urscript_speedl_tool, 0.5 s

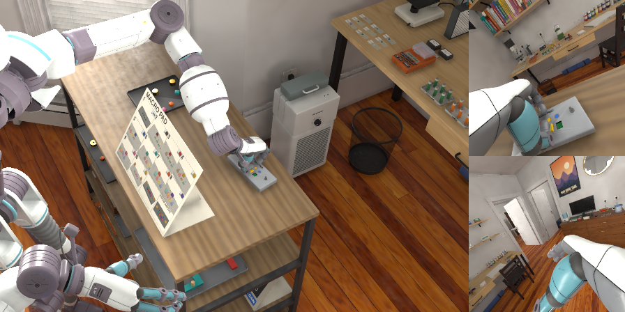R -142 1190 676, 60 58 55, 69 -4 -72, 119, tips 21 -14 152, 30 130 154, 6 130 155. L 111 1672 1411, 6 100 4, -72 7 -69, 6, tips 23 -40 130, 27 -79 135, 9 -54 93. Base. Camera 1702, 2 75 66, 100 -2 0

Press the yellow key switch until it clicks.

speedl(in_tool([0.000, 0.000, 0.000, 0.00, 0.00, 0.00]), a=5) # right
rq_move(0) # right
set_thumb([0.000, 0.000, 0.000]) # right
set_index([0.000, 0.000, 0.000]) # right
set_middle([0.000, 0.000, 0.000]) # right
speedl(in_tool([-0.001, -0.002, -0.028, 0.00, 0.00, 0.00]), a=5) # left
rq_move(212) # left
set_thumb([0.002, 0.020, 0.008]) # left
set_index([-0.002, -0.006, 0.000]) # left
set_middle([0.000, 0.000, 0.000]) # left
set_base([0.000, 0.000, 0.000])
